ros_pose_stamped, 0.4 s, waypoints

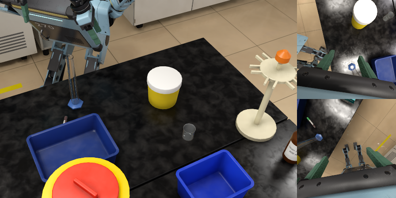R 431 24 348, 0 0 -100, 0 -100 0, 110. L 351 323 282, -13 36 -92, 94 35 0, 68. Camera 1399 789 1101, -68 -16 -71, -28 96 5
right_pose: {position: {x: 0.4311, y: 0.0245, z: 0.3482}, orientation: {x: 1.000, y: 0.000, z: 0.000, w: 0.000}}
right_gripper: {position: 0.1100}
left_pose: {position: {x: 0.3513, y: 0.3233, z: 0.2816}, orientation: {x: -0.561, y: -0.805, z: -0.111, w: 0.160}}
left_gripper: {position: 0.0676}

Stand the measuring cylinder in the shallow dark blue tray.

left_pose: {position: {x: 0.3759, y: 0.3027, z: 0.2838}, orientation: {x: -0.710, y: -0.652, z: -0.198, w: 0.177}}
